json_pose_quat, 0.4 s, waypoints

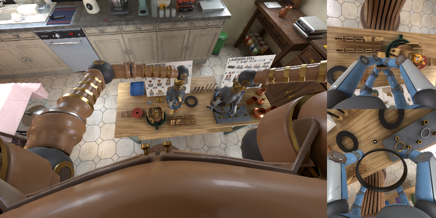R 421 -464 1022, 0 0 -100, -96 -27 0, 140, tips 0 -79 179, 79 0 179, 0 80 179, -80 0 179. L 462 -118 977, -29 16 -94, -69 65 33, 6, tips 0 13 176, 11 2 176, -3 -13 176, -14 -3 176. Base. Camera 97 -11 1743, 42 -4 -91, -11 -99 0
{"right": {"position": [0.421, -0.464, 1.022], "rotation": [0.000, 0.797, -0.604, 0.000], "gripper": 0.140, "thumb": [0.000, -0.079, 0.179], "index": [0.079, 0.000, 0.179], "middle": [0.000, 0.080, 0.179], "ring": [-0.080, 0.000, 0.179]}, "left": {"position": [0.462, -0.118, 0.977], "rotation": [0.103, 0.397, -0.902, -0.136], "gripper": 0.006, "thumb": [0.000, 0.013, 0.176], "index": [0.011, 0.002, 0.176], "middle": [-0.003, -0.013, 0.176], "ring": [-0.014, -0.003, 0.176]}, "base": [0.000, 0.000, 0.000]}

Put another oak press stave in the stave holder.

{"right": {"gripper": 0.125, "thumb": [0.000, -0.060, 0.177], "index": [0.045, 0.005, 0.174], "middle": [0.000, 0.044, 0.175], "ring": [-0.044, 0.004, 0.174]}, "left": {"position": [0.459, -0.125, 0.919], "rotation": [0.107, 0.397, -0.901, -0.138], "gripper": 0.000, "thumb": [-0.002, -0.012, 0.158], "index": [-0.021, -0.013, 0.151], "middle": [0.009, 0.022, 0.148], "ring": [0.019, 0.015, 0.150]}}
